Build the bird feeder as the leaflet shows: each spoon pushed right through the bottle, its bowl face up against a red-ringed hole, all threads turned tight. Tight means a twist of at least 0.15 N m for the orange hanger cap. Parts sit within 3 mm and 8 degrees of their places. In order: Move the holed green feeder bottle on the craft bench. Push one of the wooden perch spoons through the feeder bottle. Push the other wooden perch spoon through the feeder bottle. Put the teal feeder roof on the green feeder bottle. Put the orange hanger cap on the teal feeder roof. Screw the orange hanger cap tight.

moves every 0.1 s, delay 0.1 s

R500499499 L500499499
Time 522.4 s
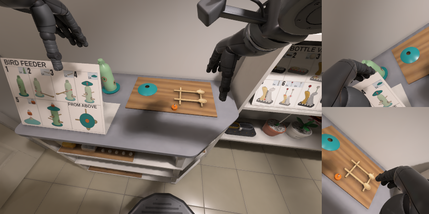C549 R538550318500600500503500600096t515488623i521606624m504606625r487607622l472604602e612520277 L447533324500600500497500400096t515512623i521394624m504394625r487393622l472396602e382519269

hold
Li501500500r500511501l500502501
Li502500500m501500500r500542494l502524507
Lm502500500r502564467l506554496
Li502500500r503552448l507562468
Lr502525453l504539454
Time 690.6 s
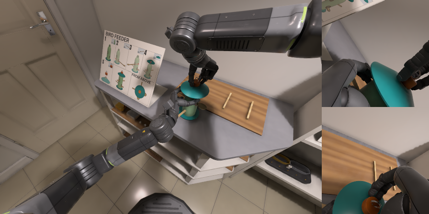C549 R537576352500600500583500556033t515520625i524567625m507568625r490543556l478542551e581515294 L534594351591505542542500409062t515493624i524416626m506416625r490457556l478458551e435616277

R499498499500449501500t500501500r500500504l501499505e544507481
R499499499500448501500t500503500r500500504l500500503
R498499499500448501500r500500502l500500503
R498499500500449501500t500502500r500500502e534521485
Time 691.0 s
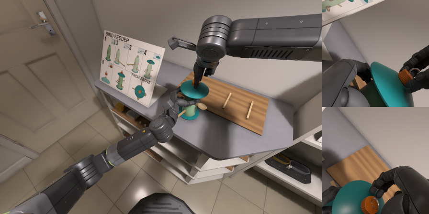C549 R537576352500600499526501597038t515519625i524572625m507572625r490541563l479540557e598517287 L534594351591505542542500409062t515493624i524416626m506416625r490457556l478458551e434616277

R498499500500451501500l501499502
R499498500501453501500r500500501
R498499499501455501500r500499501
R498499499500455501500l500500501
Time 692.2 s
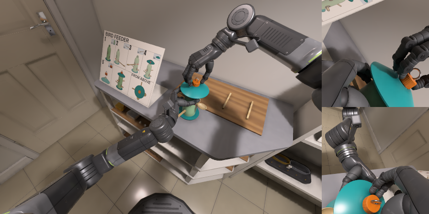C549 R536576352499600500405499468036t515521625i524572625m507572625r490540566l478539560e592542298 L534594351591505542542500409062t515493624i524416626m506416625r490457556l478458551e434616277

R499499498500476499500
R500499499500490499500
R500499499
hold
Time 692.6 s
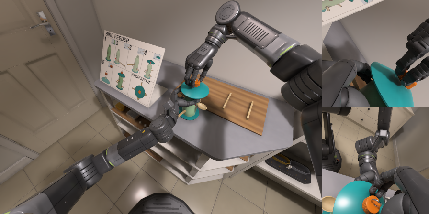C549 R536576351499600500418499442036t515521625i524572625m507572625r490540566l478539560e586542301 L534594351591505542542500409062t515493624i524416626m506416625r490457556l478458551e435616277

Rt500502500i499498500m500499500
Rt500506500i499495500m500495500
R500499499500501499500
Rt500505500i500495500m500495500
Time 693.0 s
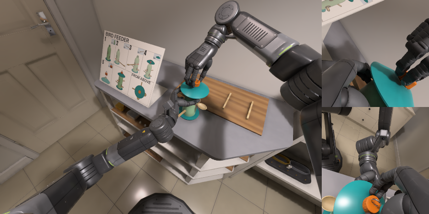C549 R536576351500600500418500442030t515524625i523569625m507569625r490540566l478539560e585541301 L534594351591505542542500409062t515493624i524416626m506416625r490457556l478458551e434616277

R499499499500501500500t500500499i500495500m500495500
Rt500499500i500495500m500495500
R499499499500501500500t501507498i500498499m500499499
R500499499500502500500t501515497i500497499m500497498r500500497l501501498
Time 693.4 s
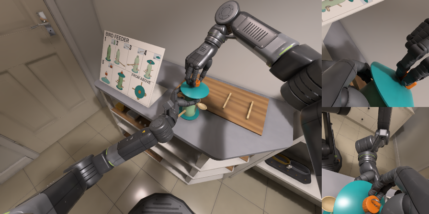C549 R536576351500600500418500443026t515524625i524565626m507565626r490540566l478539560e585542301 L534594351591505542542500409062t515493624i524416626m506416625r490457556l478458551e434616277

Rt502522494i499495498m499495497
Rt502519495i499493498m499493497r500500497l501501497
R499498498501501500500i499492497m499492497r500500497l501500497
R499498498501512500500e514497495
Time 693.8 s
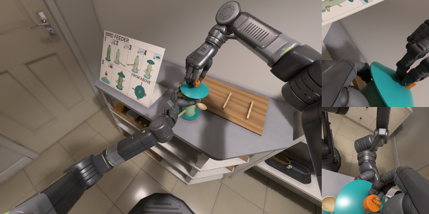C549 R536576351500600500417500445023t515528624i524566625m506566625r490540563l479540557e586542301 L534594351591505542542500409062t515493624i524416626m506416625r490457556l478458551e434616277

R499499499500527500500r500500497l500500498
R500499499500541500500r500500497l500500498
R500498500500550500500e542497475
R500498500501554500500i498492498r500501497l500501498
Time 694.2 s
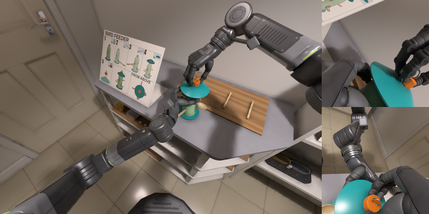C549 R536576351501600500401501484023t515528624i524565625m506566625r490540559l479540554e596541296 L534593351591505542542500409062t515493624i524416626m506416625r490457556l478458551e434616277

R499498500501554501500e533484472
R499498499501551501500e522474476 L499499499
R499498500500548501500r500501499l500501498
R499499500500546501500
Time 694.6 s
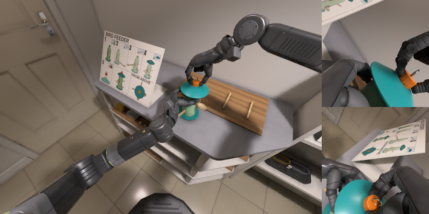C549 R536576352501600500417501555023t515528624i523566625m506566625r490541557l478541553e609535285 L534594352591505542542500409062t515493624i524416626m506416625r490457556l478458551e434616277

R499499500500545500500
R499499499500545500500r500501499e490474498
R499499500501547500500
R500499500501550500500e475474508
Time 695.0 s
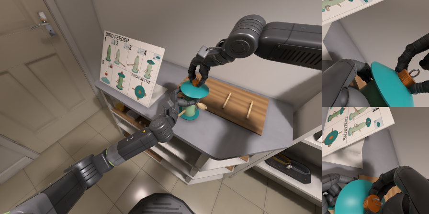C549 R536576352500600499466501594023t515528624i523566625m506566625r490542556l478542551e609524282 L534594351591505542542500409062t515493624i524416626m506416625r490457556l478458551e434616277

R500498500500552500500
R500499500500555500500
R500499499500548499500e460485517 Lt499485500i498507500m501507499
R499498499500531499500
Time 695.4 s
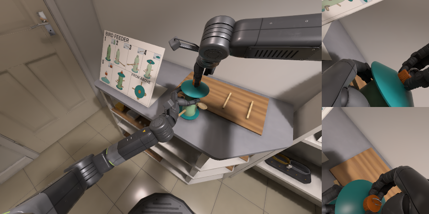C549 R537576352499600500539500592023t515527624i523566625m506565625r490542556l478542551e597515287 L535594351591505542542500409062t515493624i524416626m506416625r490457556l478458551e435616277

R500498499500518500500
R500499499500514500500
R500499499500513500500
R500499499500513500500
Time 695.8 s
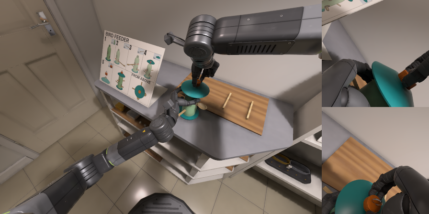C549 R537576352500600500562500578023t513528624i523565625m506566625r490542556l478542551e588513290 L535594351591505541541500409062t515493625i523416626m507416625r490457556l478458551e435616277

R500499499500513499500
R500499499500513499500
R500499499500513500500e487498504
R500499499500514500500t507517496m500492497r499501500
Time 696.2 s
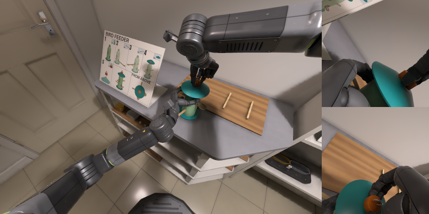C549 R537576352500600500575500566022t511528624i524565625m506566625r490542556l478542551e583513292 L535594351591505541541500409062t515493625i523416626m508416625r490457556l478458551e435616277

R500499499500514500500e485493501
R500499499500513500500
R500499499500513500500
R501499499500513500500t509517495
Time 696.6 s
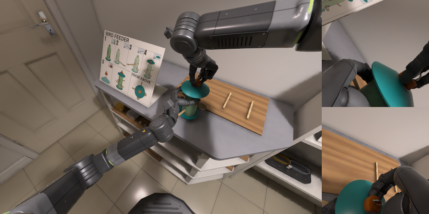C549 R537576352499600500587500549022t511528624i524564625m506566625r489543556l478542551e577511294 L535594351591505541541500409062t515493625i523416626m508416625r490457556l478458551e435616277

R501499498500513499500
R500499498500514499500
R500499498500511500500t512518495 Lt500485499i500506500m499507499
R500499499500506500500
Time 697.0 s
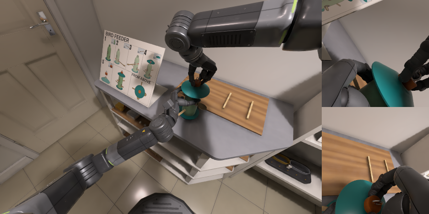C549 R537576352500600500594500533022t509528624i524564625m506566625r489543556l478542551e573512295 L535593351591505541541500409062t514493625i523416626m508416625r490457556l478458551e434616277

hold
Rt514518495
hold
Rt508509498i499497499m500495498 Lt500492500i500503500m500504499
Rt499500500i500499500m500499500 Lt500501500i500501500m500501500
Rt500499500i500501500m500501500 Li500499500m500499500
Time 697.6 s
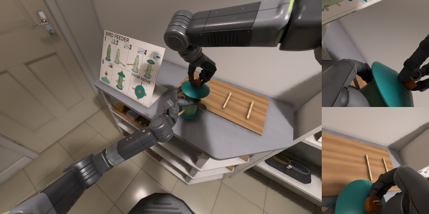C549 R537576352500600500595500532022t510528624i524564625m507567625r489543556l478542551e573512295 L535593351591505541541500409063t514493624i524416626m507415625r490457556l478458551e434616277

Rt500499500i500502500m500502500 Lt500501500i500498500m500498500
Rt501499500i500503500m500503500 Lt499501500i500497500m500497500
Rt500498500i500503500m500503500 Lt499502500i500496500m500496500
Rt502493500i500508500m500506500r500498503l500499503 Lt500508500i500491500m500490500r500501502l501502502
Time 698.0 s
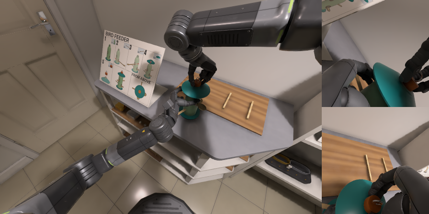C549 R537576352500600500595500531027t509526624i524566625m507569625r489543556l478542551e573512295 L534594351591505542542500409067t515496624i524414626m507414625r490457556l478458551e434616277

Rt504494500i499508500m500504500r501497504 Lt500508500i500491500m499491500r500502506l500501503
Rt505496500i499505500r500498506l501498506 Lt501505500i500493499m499493500l501502505
Rr500500504l501499504
R500493499r500500503l500500503 L495498497t500499500r500500502
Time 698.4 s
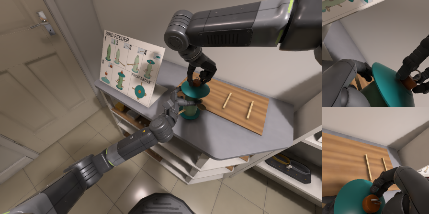C549 R537576351500600500595500531039t513520624i524574625m507574625r490540560l478540554e573512295 L534594351591505542542500409085t515504624i524405626m507404625r490459561l478460554e435616277

R500482499r500500502l500500502 L487499493t500499500r500500502l500500502
R499474497r500500502 L479499490r500500502
R498471494r500500502 L477499488r500500502l500500502
R496472487t501500500r500500502l501500501e499484490 L474499487r500500502e473499491
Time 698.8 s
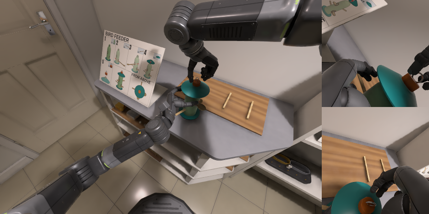C549 R537570351500600500595500531039t514520624i523574625m507574625r490540564l478540558e573510294 L530594349591505542542500409085t515503624i524404625m506403625r490459564l478460557e430617275

R494472479e497476484 L470499486e468497489
R493475474e496474482 L466499484l501500501e465497485
R493478474l500499501 L463498483e464496482
R495486481 L467499484e466495482
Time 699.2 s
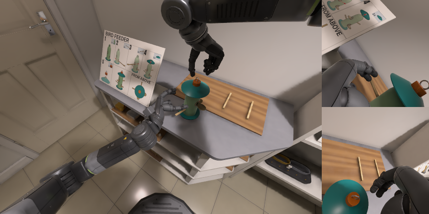C549 R535560344500600500595500531039t515520624i523574625m507574625r490540566l479540559e572501288 L518594344591505542542500409085t515503624i524404625m506403625r490459565l478461559e418616270

R498493491 L473499487e473494485
L483500491
hold
hold
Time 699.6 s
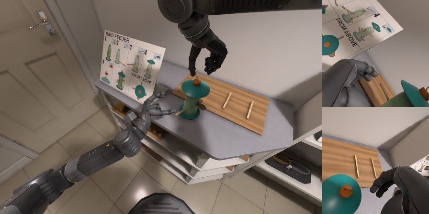C549 R534556340500600500595500531039t515520624i523574625m507574625r490540566l478539560e573498286 L506594338591505542542500409085t515503624i524404625m506403625r490459566l479461559e406614263

hold
hold
hold
hold
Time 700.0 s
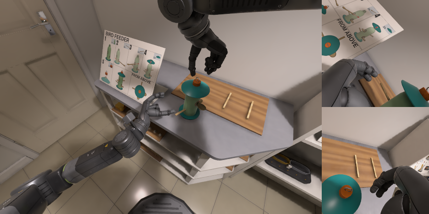C549 R534556340500600500595500531039t515520624i523574625m507574625r490540566l478539560e573498286 L506594338591505542542500409085t515503624i524404625m506403625r490459566l479461559e406614263

hold
hold
hold
hold
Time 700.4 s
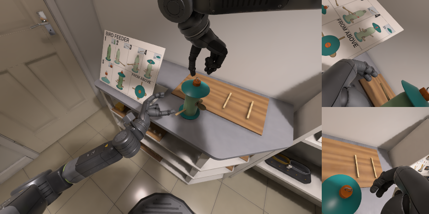C549 R534556340500600500595500531039t515520624i523574625m507574625r490540566l478539560e573498286 L506594338591505542542500409085t515503624i524404625m506403625r490459566l479461559e406614263

done
